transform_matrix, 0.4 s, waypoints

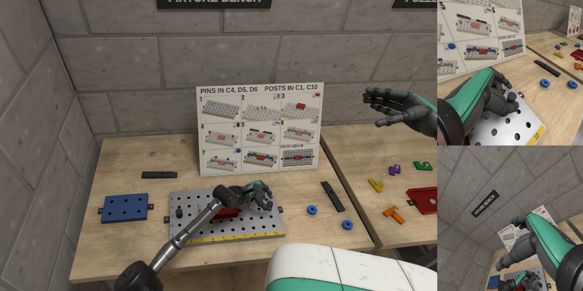R 522 -196 505, 12 98 -17, 99 -12 4, 96, tips 15 -12 123, 21 106 124, 4 106 125, -13 107 122, -28 104 102. L 531 -21 61, -12 -69 -71, -99 17 0, 22, tips 15 -21 124, 15 -73 126, 7 -43 74, -10 -40 66, -22 -39 59. Base. Camera -17 164 888, 70 1 -71, 5 -100 4
right matrix: -0.016 0.993 0.120 0.522 0.169 -0.115 0.979 -0.196 0.986 0.036 -0.166 0.505; gripper: 0.096; thumb: 0.015 -0.012 0.123; index: 0.021 0.106 0.124; middle: 0.004 0.106 0.125; ring: -0.013 0.107 0.122; little: -0.028 0.104 0.102
left matrix: -0.120 -0.985 -0.121 0.531 -0.705 0.170 -0.689 -0.021 0.700 0.003 -0.715 0.061; gripper: 0.022; thumb: 0.015 -0.021 0.124; index: 0.015 -0.073 0.126; middle: 0.007 -0.043 0.074; ring: -0.010 -0.040 0.066; little: -0.022 -0.039 0.059
base: 0.000 0.000 0.000

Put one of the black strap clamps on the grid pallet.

right matrix: -0.016 0.993 0.120 0.522 0.169 -0.115 0.979 -0.196 0.985 0.036 -0.166 0.505
left matrix: -0.089 -0.993 -0.080 0.549 -0.818 0.119 -0.563 0.034 0.569 0.015 -0.822 0.108; middle: 0.007 -0.044 0.074; little: -0.021 -0.039 0.058
